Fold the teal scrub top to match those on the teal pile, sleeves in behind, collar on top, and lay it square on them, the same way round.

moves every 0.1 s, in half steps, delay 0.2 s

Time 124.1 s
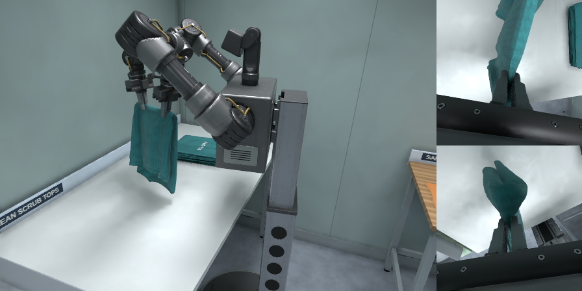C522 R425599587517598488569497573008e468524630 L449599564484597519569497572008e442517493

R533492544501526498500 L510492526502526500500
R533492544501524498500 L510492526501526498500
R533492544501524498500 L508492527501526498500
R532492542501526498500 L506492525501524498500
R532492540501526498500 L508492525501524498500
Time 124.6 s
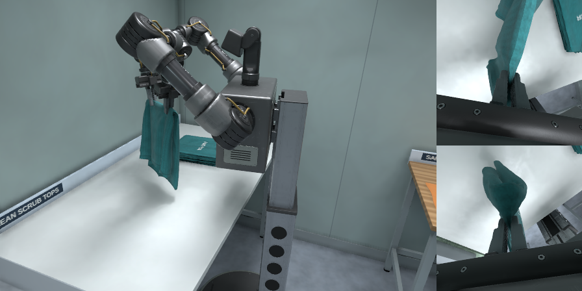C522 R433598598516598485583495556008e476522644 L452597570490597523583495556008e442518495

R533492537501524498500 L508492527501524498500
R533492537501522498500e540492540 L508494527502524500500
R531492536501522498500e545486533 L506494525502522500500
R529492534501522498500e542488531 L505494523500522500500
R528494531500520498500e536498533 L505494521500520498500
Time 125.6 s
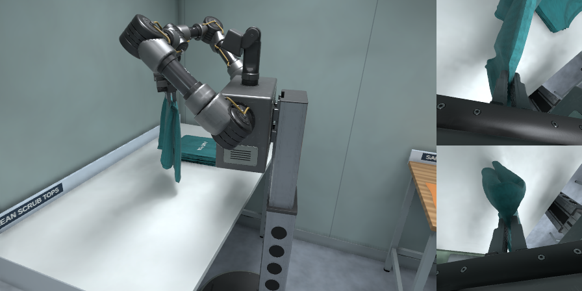C522 R447594615512597481597492522008e493521664 L454594583502597525597492521007e442519502

R513496511500510498500 L502496510500508500500
L501498506500506500500
R503500503
hold
hold
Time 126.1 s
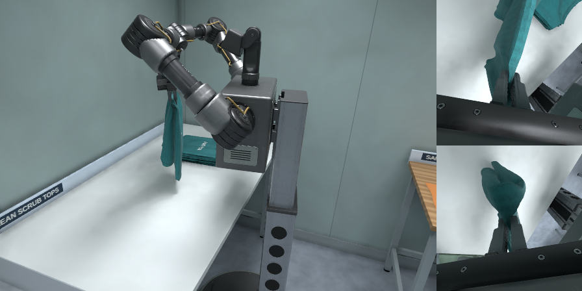C522 R451594619511597480599491513007e497522668 L455594586505597525599491513007e443520505

hold
hold
hold
R500498500
hold
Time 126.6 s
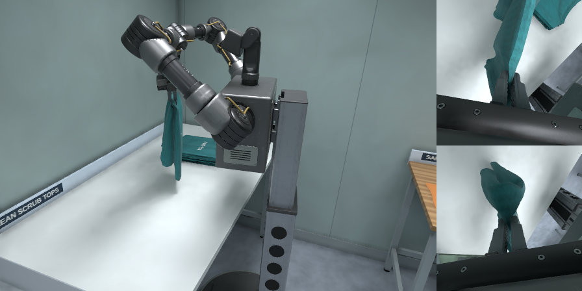C522 R451594619511597480599491513007e497522668 L455594586505597525599492513007e443520505

hold
R502498500
B500500502
B498500508
B496500517
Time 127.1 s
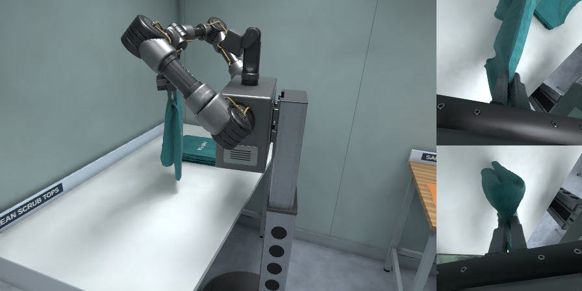C522 R451594619511597480599491513007e497522668 L455594586505597525599492513007e443520505

B495500528
R501498496 B493500539
L499498494 B491500548
R497500496 B489499556
B488499564
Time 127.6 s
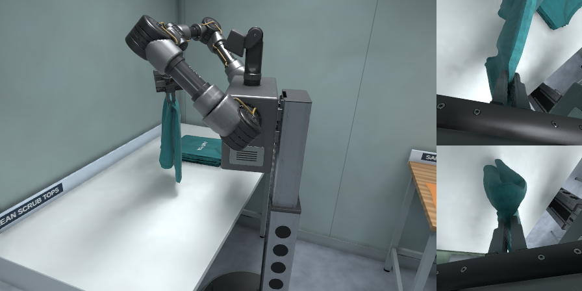C522 R446594610513597481597491522007e490522664 L454594577503597526597492522007e448520497

B487499570
R502498498 B486499575
B484499580
B484499583
R502498498 L502498498 B483499585
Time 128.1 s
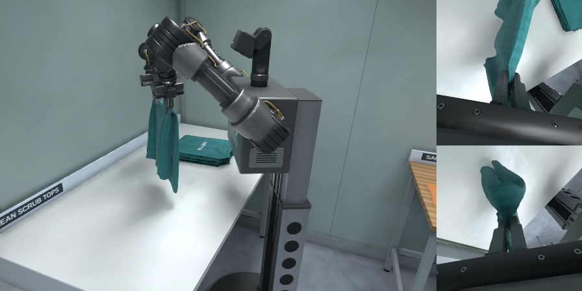C522 R439594584517597485589491545007e469522648 L454594554496597526589491544007e467520476

L502498498500498500500 B484499584
B484499585
B485499583
B485499579
B485499575
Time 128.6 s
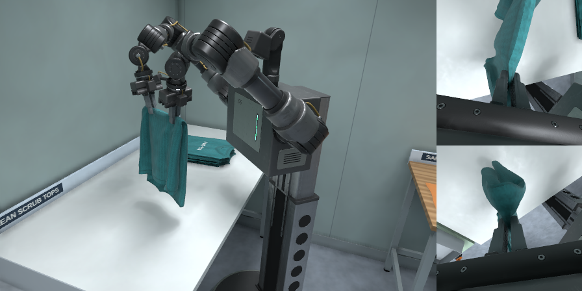C522 R439594550521597491572491569007e449522620 L463594526489597523571491570007e498520455

B486499569
B488499563
R501500503 B490499555
B491499545
R497500503 B493500536
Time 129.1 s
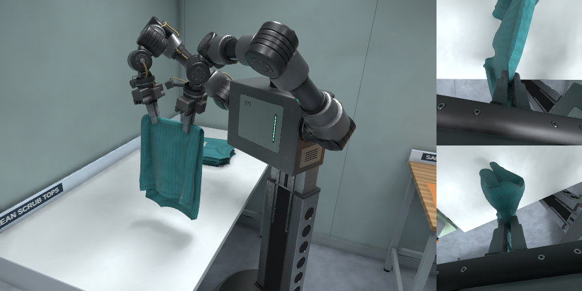C522 R448593523522597497552491585007e439522592 L477594506483597520552491585007e529520446

B495500526
R499498504 L500500503 B497500516
R497500503 L499500504 B497500507
B491500501
B477500499
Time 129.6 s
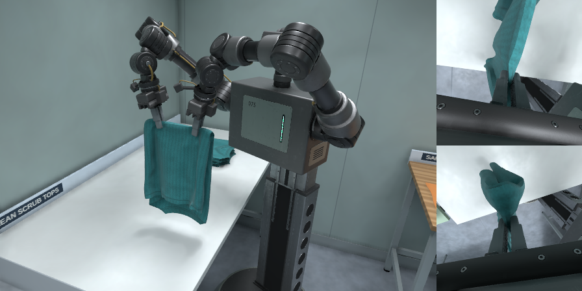C522 R453593513523597499543491590007e436522579 L483594499481597518543491590007e544520445

B462500500
B450500500
L516492510499500501500 B442500500
B439500499
B441500500
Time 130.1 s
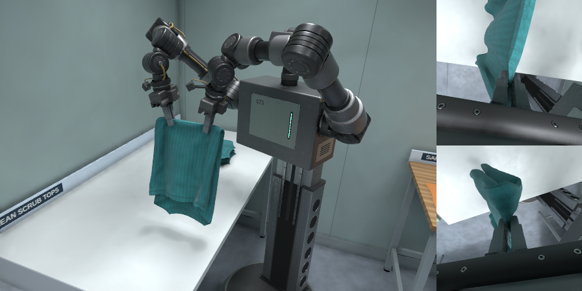C522 R464594525523597499543491590007e446522589 L495594511482597518543491590007e554520455

B447500500
B457500500
B471500500
B486500499
B497500497
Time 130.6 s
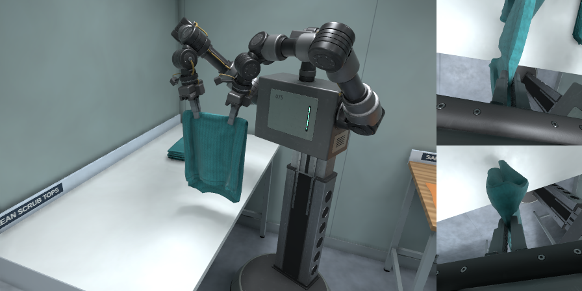C522 R484593545523597499543491590007e467522609 L515593530481597518543492590007e575520474

L491504492 B501500491
B501500483
B500500474
R505496510499500501500 L505496510 B500500467
B500500459
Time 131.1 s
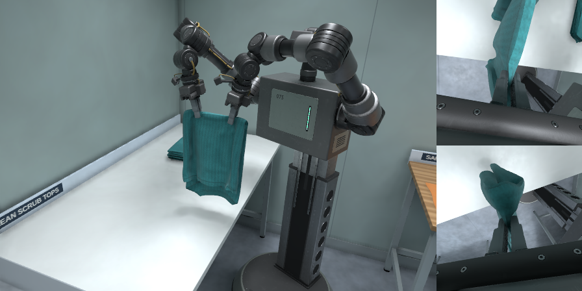C522 R484594548523597498546491588007e470522614 L514594533483597519546491588007e575520477

B500500453
B500500446
R497500500 B500500441
B500500434
B500500430
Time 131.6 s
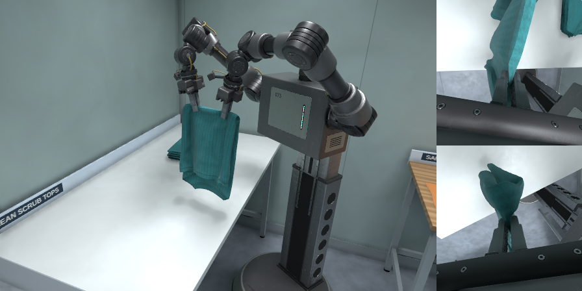C522 R481594568522597494560491580007e477522634 L508594548486597521559491580007e559520483

L503498506500502500500 B500500426
R502500501 B500500421
B500500418
B500500415
B500500413
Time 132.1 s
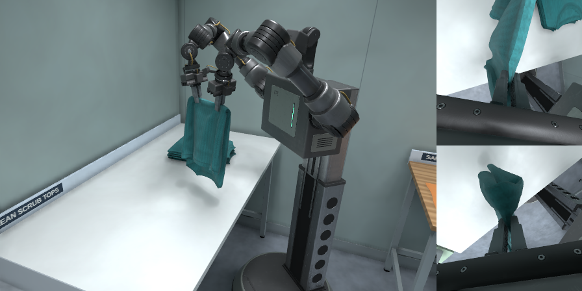C522 R482594601520597489578491561007e495522664 L503594574492597525579491561007e536520497

B500500413
B500500411
R502498500 B500500411
B500500413
B500500415
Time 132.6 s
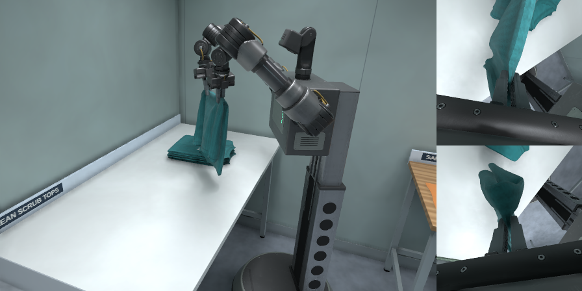C522 R494594637515597483594491534007e525522692 L506594605500597526594491534007e513520521

B500500416
B500500418
B500500423
B500500427
B500500431
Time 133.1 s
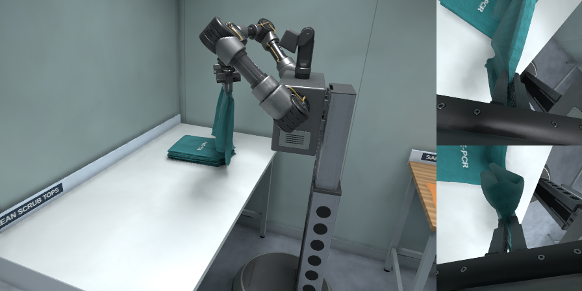C522 R516594666509597479600491505007e563522710 L518594632508597525600491504007e499520550

B500500437
L498498496 B500500443
R499500498 B500500450
B500500456
B500500463
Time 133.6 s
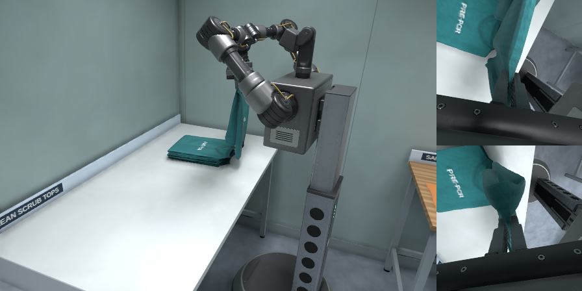C522 R538594683504597478598492482007e595522715 L532594650513597522598491481007e495520575

B500500470
R499498498 B500500478
B500500485
R496498498 L498500497
hold
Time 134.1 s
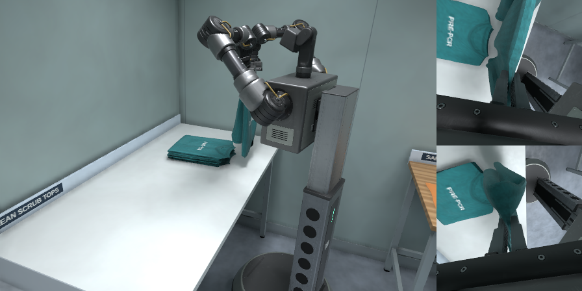C522 R550594689502597477595491471007e612522715 L540594657516597521595491470007e495520588

hold
hold
hold
hold
hold
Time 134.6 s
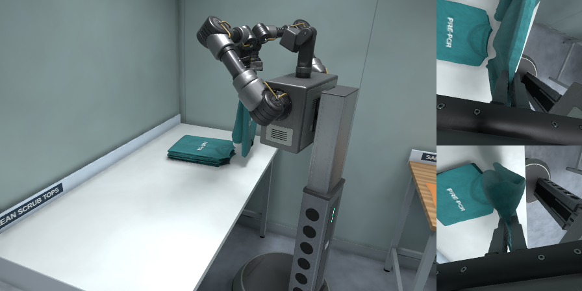C522 R550594689502597478595491470007e613522714 L540594657516597521595491470007e495520589

hold
hold
hold
hold
hold
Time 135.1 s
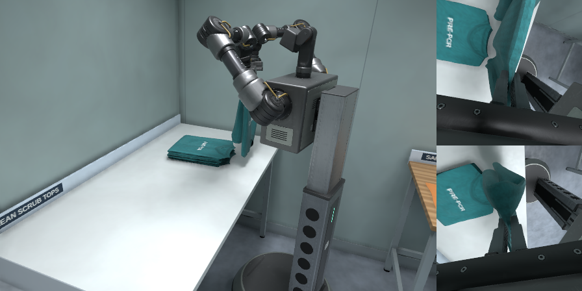C522 R550594689502597478595491470007e613522714 L540594657516597521595491470007e495520589

hold
hold
hold
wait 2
R497510500 L497510500
R492520499 L493522498
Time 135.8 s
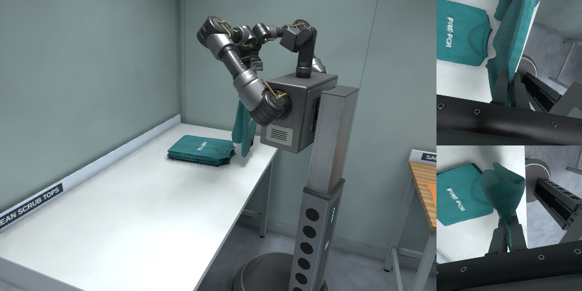C522 R550594689502597477595491470007e613522714 L540594657516597521595491470007e495520589

R487530500 L489530499500500500500
R484532500 L484532500
R483534501 L481534502
R481534502500500500500 L480534500500500500500
R477534503 L478532502
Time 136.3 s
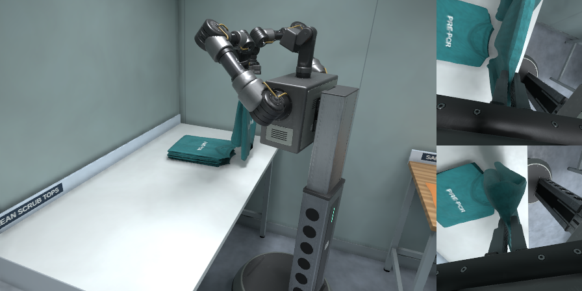C522 R548600689502597477595491470007e611525716 L538600657516597520595491470007e493523590

R474534503 L474532503500498500500
R469530506 L469530506501498502500
R466526509501500502500 L466528509
R460524511 L462524510501500504500
R456520512502500503500 L457520511
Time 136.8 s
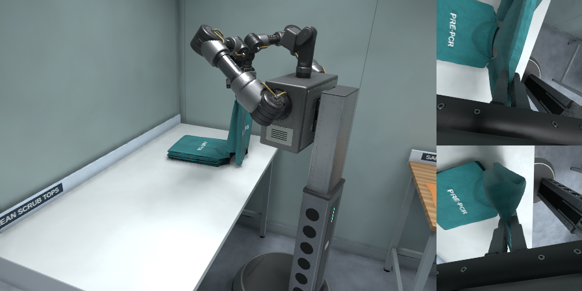C522 R542608691502597477595491470007e604530717 L531608658515597521595491471007e488528591

R453520514501500504500 L451518513
R451520515501500504500e463506488 L448520515501502502500
R450522517501500504500e460508488 L450522517501502504500
R451522515 L453524514501500504500
R457526513502500503500 L456526512501500504500
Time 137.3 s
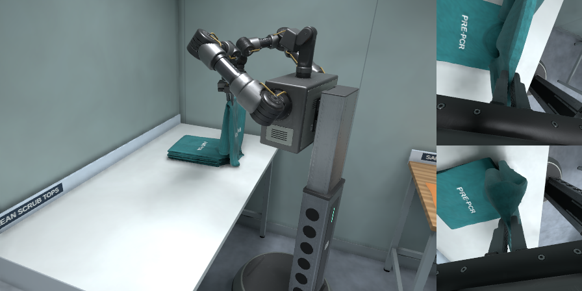C522 R530613694500598478595493471007e594533716 L520613662513597521595493471007e485532591

R460528514502502503500 L459526512502500503500
R460530511501502504500 L460528511
R463530511501500504500 L463530511501500504500
R465530510 L465530510
R466530512502502503500 L469530509
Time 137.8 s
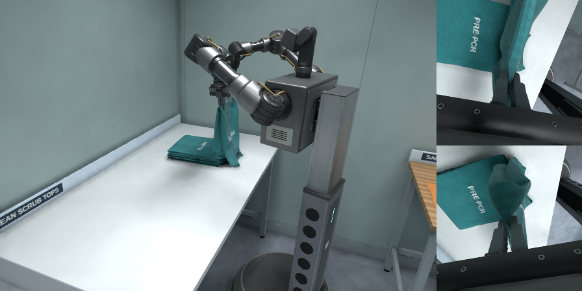C522 R520620697497598479596496471007e585537714 L509620665511597522596496471007e482537592

R469530509 L471530508502500503500
R472528509501500504500 L471528508
R475526507 L473526508
R476526509 L477524506500500503500
R479524506501502502500 L481524505
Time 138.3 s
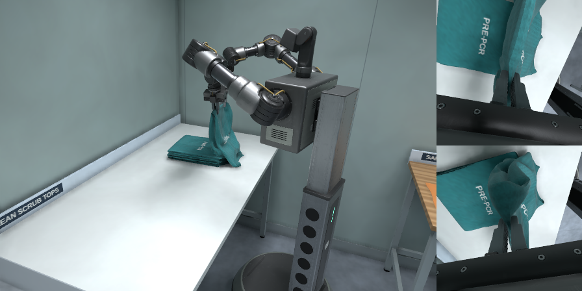C522 R512628700495598479596498471007e578542713 L502628667508597523596499471007e480542594

R484520505 L484522502
R490512503 L490512503501502502500
R496504501501500502500 L496502501
hold
R502498499
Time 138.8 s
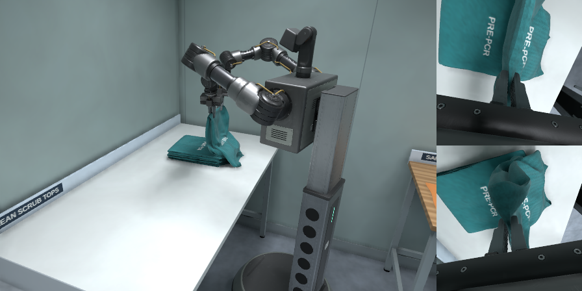C522 R507633701495598480596499471007e573547712 L497633669507597523596500471007e479545595

hold
hold
L500500500500500500500
hold
hold
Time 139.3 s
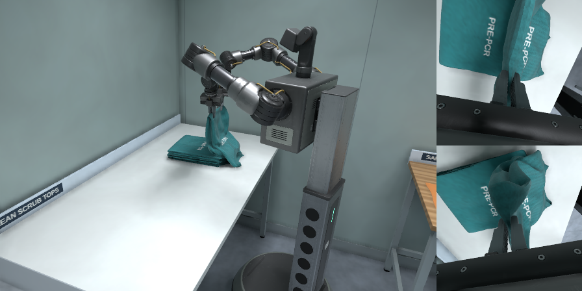C522 R507633701494598480596500471007e574547712 L498632669507597523596500471007e479545595

R502498499 L503498498 B501500500
R505498496 L505498496e504492499 B502500500
R506500495 L506500495 B504500500
R508500494 L509500493 B505500500
R509500493 L510500490 B507500500
R514500489 L511500489 B508500500
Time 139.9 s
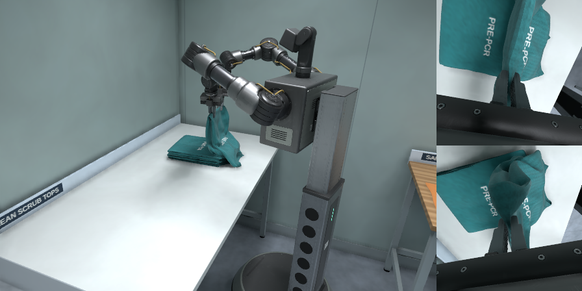C522 R508632701494598480596500471007e574547713 L498632669507597523596500471007e478544595

R516500488 L516500488 B510500500
R517500486 L519500485 B511500500
R519498485 L520498484 B512500500
R522500483e518490506 L520500484 B513500499
R524500481 L524500481 B514500499
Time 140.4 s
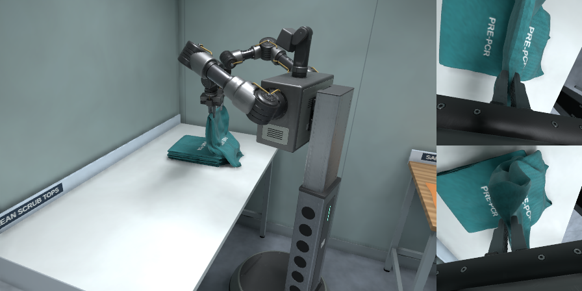C522 R507632701494598480596500471007e573546718 L498632669507597523596500471007e474544597

R525500480 L525500480 B515500500
R525500480 L525500480 B516500500
R527498479 L527500479 B516500500
R527498479 L527500476 B517500500
R530500477 L529498475 B517500500
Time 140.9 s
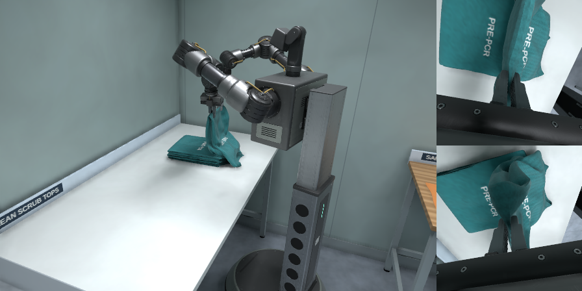C522 R508633701494598480596500471007e572545724 L498632669507597523596500471007e468543600

R530500477 L530498477 B518500500
R530500477 L528500478 B517500500
R528498478 L528500478 B518500500
R530500479 L528500478 B517500500
R527498479 L528498478 B517500500
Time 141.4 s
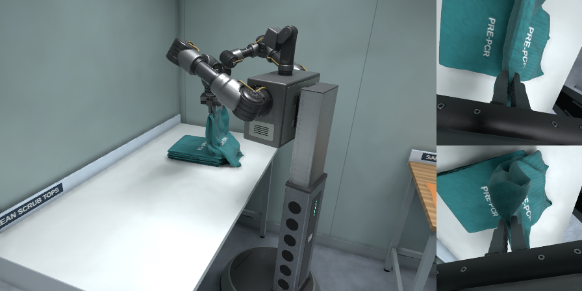C522 R508632701494598480596500471007e569544732 L498632669507597523596500471007e461542605

R528500478 L528500478e508488501 B516500500
R528498478 L528498478 B516500500
R527500479 L525500477 B516500500
R524498481e508494501 L524498481 B515500500
R522500483e508492501 L521500481 B514500500
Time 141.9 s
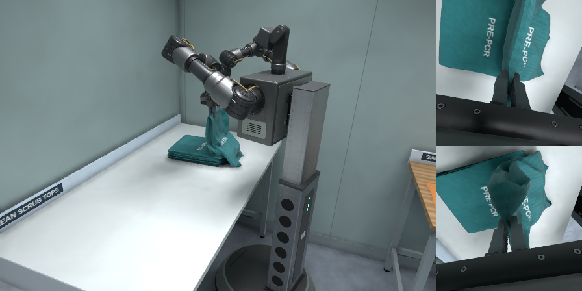C522 R508633701494598480596500471007e566544739 L498633669507597523596500471007e456540610

R520500484 L520500484 B513500500
R520500484 L520500484 B511500500
R517498486 L517498486 B510500500
R516498488 L516498488 B509500500
R513500490 L514500489 B508500500
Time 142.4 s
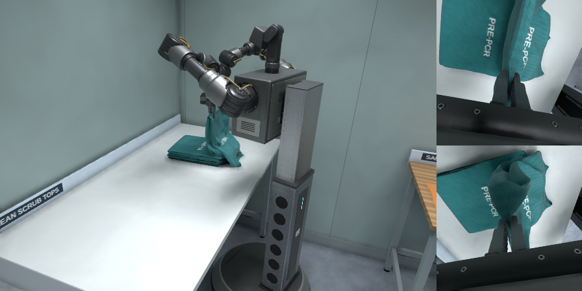C522 R508633701494598480596500471007e563543744 L498633669507597523596500471007e451538615

R508500491 L510500490 B506500500
R508500494 L507500492 B505500500
R506498495 L506498495
hold
hold
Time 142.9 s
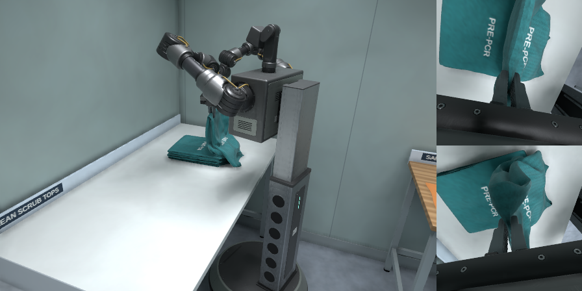C522 R507633701494598480596500471007e561543747 L497632669507597523596500471007e449538618

hold
L499500498
hold
hold
hold
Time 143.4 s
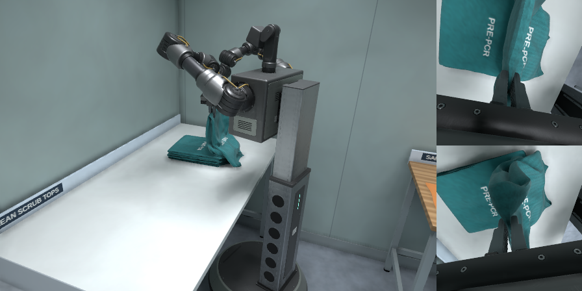C522 R508632701494598480596500471007e561543747 L498632669507597523596500471007e449538619

R491504502 L491504502
R481508505 L481508505
R473512508499500498500 L472512507499500498500
R469514509 L468514508
R465516510500500497500 L465516510500500497500
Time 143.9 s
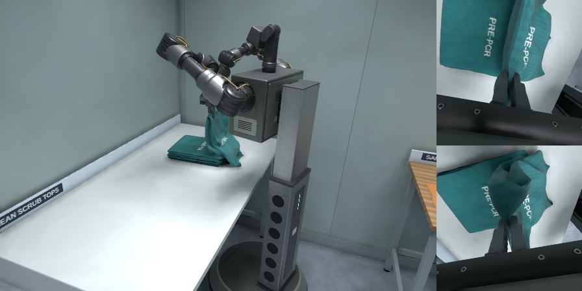C522 R506633701494598480596500471007e560544747 L496633669507597523596500471007e448539618

R465518510 L465518510
R463520511500502497500 L463520511500500497500
R463522511 L462522510
R459524512499500498500 L460524511499500498500
R459526512499500498500 L459526512499502498500
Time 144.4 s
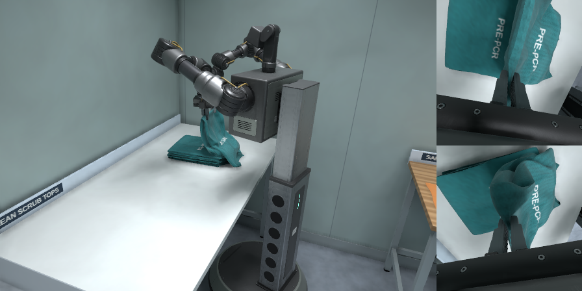C522 R498637704496598479596497471007e553547745 L488637672509597523596498471007e443544615

R457526513500500497500 L457526513
R459528512 L457528513500500497500
R457530513500500497500 L459530512499500496500
R459534512e461520480 L457532511
R459534512499502498500 L459536512500500497500
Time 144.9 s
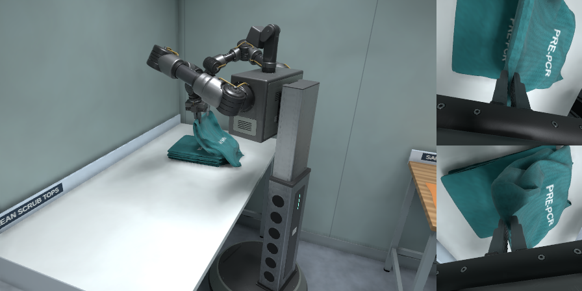C522 R487644707499598479596495471007e543552741 L478644675511597522595496471007e438551613

R459536512499502498500 L459538512500500497500
R460538514500500497500 L460538511
R461540512500500497500 L460538511499500498500e494526502
R463540511500500497500 L461538512499500496500e495526504
R463540511 L463538511
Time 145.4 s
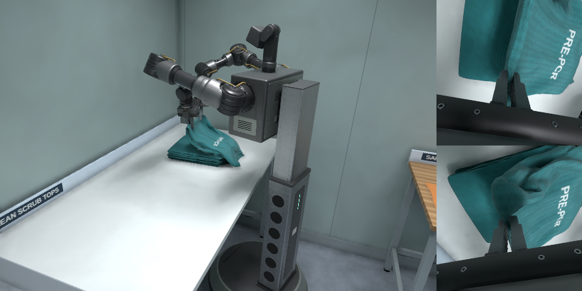C522 R477653710501597478595492471007e533559736 L467653678514597521595492471007e435559612

R463538511499500498500 L465538510500500497500
R465536510499502498500 L466536509
R467536510500502497500 L466536509499500498500
R469534509500500497500 L467534510499500498500
R472534509500500497500 L472534509
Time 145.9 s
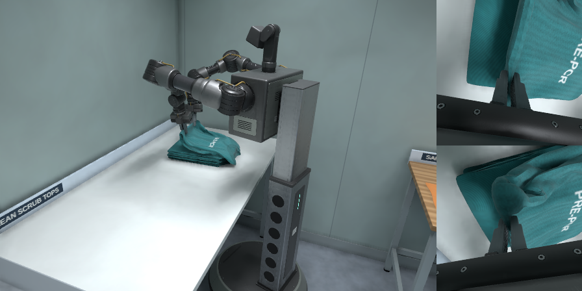C522 R468662713504597477595489471007e524567729 L458662681517596520595489471007e434566613

R472530509 L473530508500500497500
R476530509 L477530506
R478528507502500499500 L479526506
R481526505 L481524505500502500500
R484520505499502498500 L484520505
